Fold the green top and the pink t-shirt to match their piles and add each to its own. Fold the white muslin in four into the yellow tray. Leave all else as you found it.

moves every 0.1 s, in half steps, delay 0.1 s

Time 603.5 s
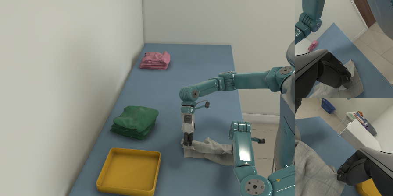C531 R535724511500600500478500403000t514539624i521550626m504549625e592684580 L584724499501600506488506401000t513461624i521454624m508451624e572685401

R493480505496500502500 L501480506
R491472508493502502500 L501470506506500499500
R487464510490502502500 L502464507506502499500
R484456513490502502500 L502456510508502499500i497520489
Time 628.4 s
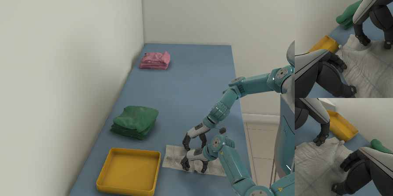C531 R543741518496599489400496503044t515513625i521571626m504571626e609697586 L539741487501599510593503463048t515488624i521425625m504425625e578697401

Rt500506500i500494500m500494500 Lt500495500i500505500m500505500
Rt500506500i500494500m500494500 Lt500495500i500505500m500505500
Rt500506500i500494500m500494500 Lt500495500i500505500m500505500
Rt500507500i500494500m500494500 Lt500495500i500505500m500505500
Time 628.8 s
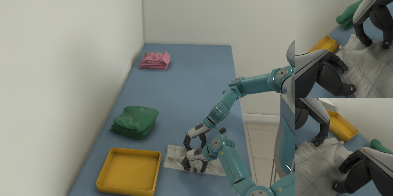C531 R543741518496599489400496503032t515517625i521564626m504564626e609697586 L539741488501599510593503463038t515484624i521431625m504431625e578697401

Rt500507500i500494500m500494500 Lt500495500i500505500m500505500
Rt500507500i500494500m500494500 Lt500495500i500505500m500505500
Rt500507500i500494500m500494500 Lt500495500i500505500m500505500
Rt500507500i500494500m500494500 Lt500495500i500505500m500506500
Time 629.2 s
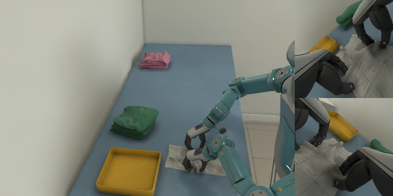C531 R543741518496599489400496503017t516524625i521556626m504556626e609697586 L539741488501599510593503463027t515479624i521438625m504437626e578697401

Rt500508500i500493500m500495500 Lt500495500i500505500m500506500
Rt500508500i500493499m500495500 Lt500495500i500505500m500506500
Rt499508499i500494498m500495499 Lt500495500i500505500m500506500
R502506501t499509499m500495499 Lt500494500i500506500m500506500
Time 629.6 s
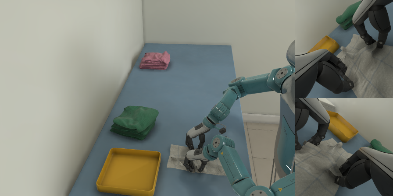C531 R543740518496599489400496503006t516530625i521550626m504551626e609697586 L539741488500599510593503463017t516475624i521443626m504443626e578697401

Rt499507499 Lt499494500i500506500m500506500
Rt501517495i499491497m500496498 Lt499494500i500506500m500505500
Rt503529488i497482492m500492495 Lt500494500i500506499m500505500
Rt504537482i496476487m501489493 Lt500494500m500504500
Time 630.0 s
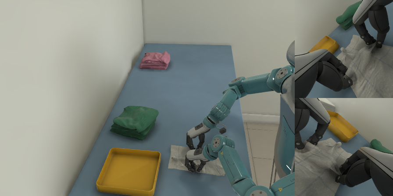C531 R543741518496599489400496503000t516534625i522549625m504548625e609697586 L539741488500599511593504463004t515469625i522449626m504450626e578697401

Rt504537482i496476487m501488493 Lt500493500
Rm502489494 Lt500492499
Lt500489497i499505498m500504498
Lt502476491i498514494m500508496
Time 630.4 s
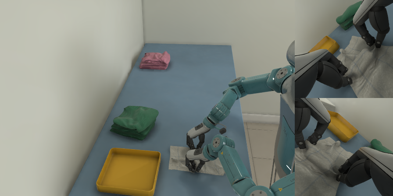C531 R543741518496599488400496503000t515536624i521549625m505547624e609697586 L539740488500599511593504463000t516466625i522451625m504452626e578697401

Lt504465484i496522489m501512493
Lt504463481i498524487m502513492
Lt505463482m502512493
hold
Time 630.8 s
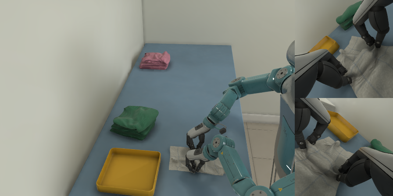C531 R543741518496599488400496503000t515536624i521549625m505547624e609697586 L539741488500599510593504463000t516465625i521452625m504454625e578697401

hold
hold
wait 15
R500496503 L498498499
R502488501 L498490499
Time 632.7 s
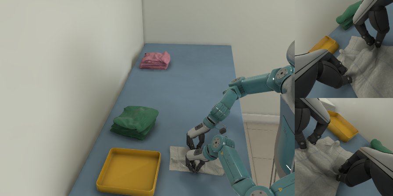C531 R543741518496599488400496503000t515536624i521549625m505547624e609697586 L539740488501599510593503463000t517465625i521451625m505454625e578697401

R500478500 L500480500
R500474500 L501474498
R502472501e491484505 L500470500
R503472500 L500472500
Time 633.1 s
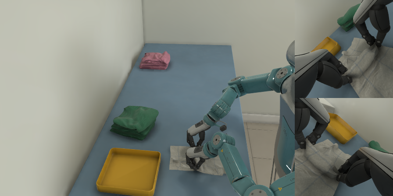C531 R543735519496599489400496503000t515536624i521549625m505547624e608695587 L539735487500599510593503463000t517464625i521451625m505459623e577695401

R501476498 L500476500
R500480500 L500480500
L500488500
R500496500
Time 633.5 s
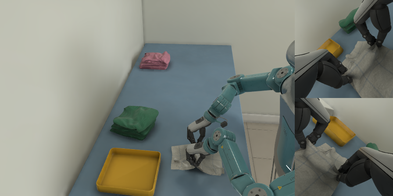C531 R544731519496599489400496503000t515536624i521549625m505547624e607693587 L539731487500599510593503463000t517464625i521451625m505459623e576694401

hold
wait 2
R500492500 L500492500
R500482500 L500482500502502501500
R500474500500498503500 L500472500
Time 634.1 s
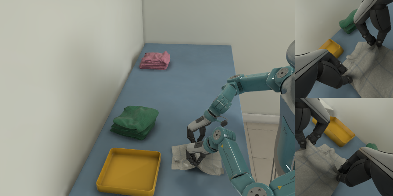C531 R544730519496599489400496503000t515536624i521549625m505547624e606693587 L539730487500599511593504463000t517464625i521451625m505459623e575693401

R498468499500496503500 L498468499502500501500
R498460499500496503500 L496460499500500503500
R500454497500496503500 L496456499502500504500e490474497
R500452497502496504500 L496454499502502504500
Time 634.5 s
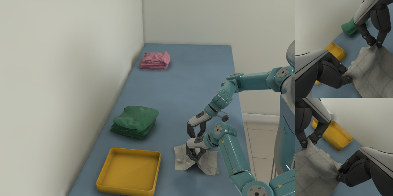C531 R543722518494599489400494501000t515536624i521549625m505547624e605690588 L538722487498599512592506462000t517464625i521451625m505459623e574689401

R498454496502498504500 L494452498502502504500
R495452496501498506500 L493452497502500504500
R495452496501496506500 L491452495502500504500
R492454494502498507500 L488454496502500507500
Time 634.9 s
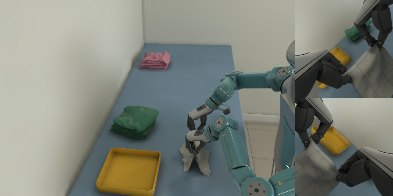C531 R542710517490599490401489498000t515536624i521549625m505547624e602687587 L536710487495599513592510462000t517464625i521451625m505459623e572685400

R488456493502500507500 L484454495501500508500
R481458492501500508500 L479458494502500510500
R475460493501500508500 L476460491502500510500
R473462491501500508500e478484490 L473464491501500508500
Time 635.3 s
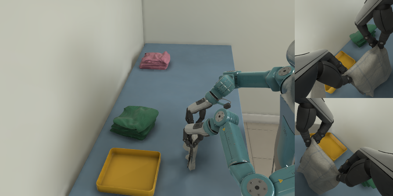C531 R539703516485598490401484498000t515536624i521549625m505547624e598684585 L533703485489598515591516462000t517464625i521451625m505459623e571681399

R472464493502500510500 L471464492501500508500
R472470493501500508500 L475468493502500507500
R475476493501500506500 L478476492501500506500
R479480494501500506500 L479482494501500506500t503464482
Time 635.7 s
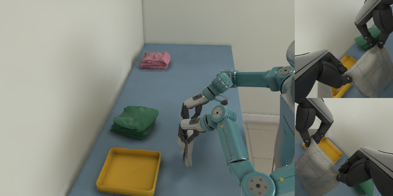C531 R533696514479597491402479498000t515536624i521549625m505547624e593682582 L527696484484598515590521462000t517464625i521451625m505459623e570678398

R484484495 L484484495
R491492498500500503500
L496498499502500501500
R500500500
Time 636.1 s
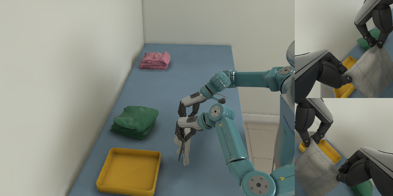C531 R531694514477597492403477498000t515536624i521549625m505547624e592681581 L525694483482597516590523462000t517464625i521451625m505459623e570677398

L500500500
hold
hold
hold
